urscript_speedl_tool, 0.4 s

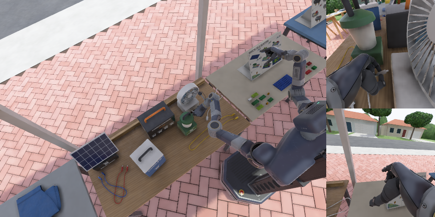R 616 1057 976, -58 80 15, -10 -25 96, 68, tips 15 -10 123, 15 104 124, 6 44 74, -10 40 66, -21 39 59. L 89 1383 719, -37 89 27, 59 0 81, 1, tips 18 -35 106, 18 -57 108, 6 -45 62, -10 -42 56, -22 -42 51. Base. Camera 1426, -11 87 49, 99 13 0

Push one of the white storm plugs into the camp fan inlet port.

speedl(in_tool([0.168, -0.008, 0.106, -0.05, -0.03, -0.31]), a=5) # right
rq_move(158) # right
set_thumb([0.000, 0.037, 0.000]) # right
set_index([0.000, -0.037, -0.002]) # right
set_middle([0.000, 0.000, 0.000]) # right
set_ring([0.000, 0.000, 0.000]) # right
set_little([0.000, 0.000, 0.000]) # right
speedl(in_tool([-0.049, 0.031, -0.030, -0.28, -0.01, 0.30]), a=5) # left
rq_move(255) # left
set_thumb([0.000, 0.000, 0.000]) # left
set_index([0.000, 0.000, 0.000]) # left
set_middle([0.000, 0.000, 0.000]) # left
set_ring([0.000, 0.000, 0.000]) # left
set_little([0.000, 0.000, 0.000]) # left
set_base([0.000, 0.000, 0.000])
